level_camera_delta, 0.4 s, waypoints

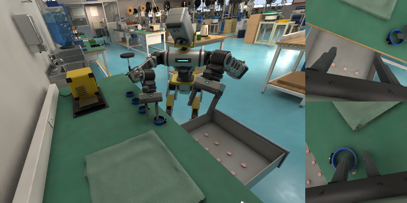R -34 427 542, 5 83 -55, -100 0 -8, 32. L 167 345 485, -40 86 -30, -60 0 80, 85. Camera 663, -4 52 85, 100 8 0

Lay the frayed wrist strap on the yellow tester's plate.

R500507498500501500500 L500500500500500500500
